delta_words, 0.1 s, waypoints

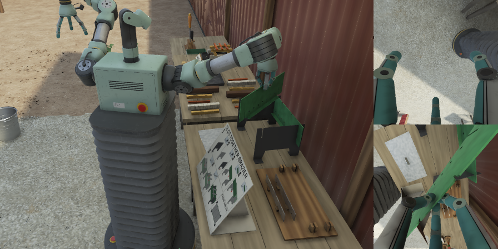R 361 687 1357, 0 100 -1, 78 -1 -62, 0, tips 0 -9 146, 4 5 146, -6 4 145. L -638 522 1728, 0 100 0, 98 0 -19, 142, tips 0 82 147, 71 -41 147, -71 -41 147. Base. Camera 1075, -1 55 83, 100 2 0

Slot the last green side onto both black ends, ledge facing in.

R left 17 down 35 away 67 ccw 33 open 31t500525483i471481472m528483474 L right 0 tipaway 0 B500500500
